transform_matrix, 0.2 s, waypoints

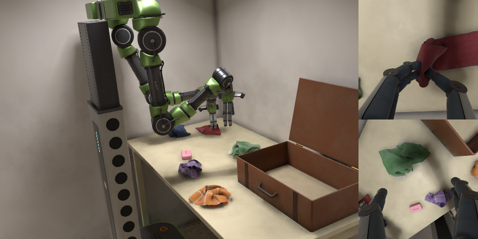R 436 -257 252, 7 0 -100, -67 -74 -5, 126, tips 0 -75 146, 12 74 147, -12 74 147. L 558 143 67, -5 -13 -99, 38 91 -14, 6, tips 0 20 144, 12 -3 146, -12 -3 146. Base. Camera -457 -1692 815, 38 87 -31, 90 -42 -9
right matrix: 0.735 -0.674 0.068 0.436 -0.676 -0.737 0.005 -0.257 0.047 -0.049 -0.998 0.252; gripper: 0.126; thumb: 0.000 -0.075 0.146; index: 0.012 0.074 0.147; middle: -0.012 0.074 0.147
left matrix: -0.923 0.383 -0.050 0.558 0.386 0.913 -0.133 0.143 -0.005 -0.142 -0.990 0.067; gripper: 0.006; thumb: 0.000 0.020 0.144; index: 0.012 -0.003 0.146; middle: -0.012 -0.003 0.146
base: 0.000 0.000 0.000

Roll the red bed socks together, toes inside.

right matrix: 0.735 -0.674 0.067 0.436 -0.676 -0.737 0.004 -0.257 0.047 -0.049 -0.998 0.252; thumb: 0.000 -0.075 0.145; index: 0.012 0.073 0.147
left matrix: -0.963 0.264 -0.057 0.562 0.270 0.939 -0.211 0.171 -0.003 -0.219 -0.976 0.079; gripper: 0.000; thumb: 0.000 0.009 0.141; index: 0.012 0.006 0.142; middle: -0.012 0.006 0.141
